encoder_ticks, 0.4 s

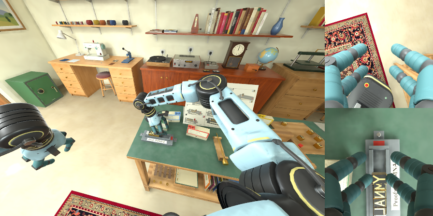R joints 100 27 -121 78 -77 95 86, 475 -236 78, -31 -36 -88, -77 64 0, 32, tips 19 -24 131, 19 24 131, -19 18 130, -19 -17 130. L joints 104 48 -94 121 -106 98 14, 476 196 220, 39 26 -88, 55 -84 0, 32, tips 19 24 131, 19 -24 131, -19 -24 131, -19 24 131. Torso joints 666. Base. Head -29 40. Camera 129 -40 580, 67 -37 -64, -48 -88 0
3186,2356,672,2940,1173,3126,3026,32,19,-24,131,19,24,131,-19,18,130,-19,-17,130,3236,2592,976,3423,845,3165,2206,32,19,24,131,19,-24,131,-19,-24,131,-19,24,131,666,0,0,2048,1723,2501

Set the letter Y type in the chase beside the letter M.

3178,2354,671,2937,1167,3116,3027,32,19,-25,131,19,24,130,-19,3,125,-19,-4,125,3235,2592,976,3422,845,3164,2205,32,19,24,131,19,-24,131,-19,-24,131,-19,24,131,666,0,0,2048,1724,2501
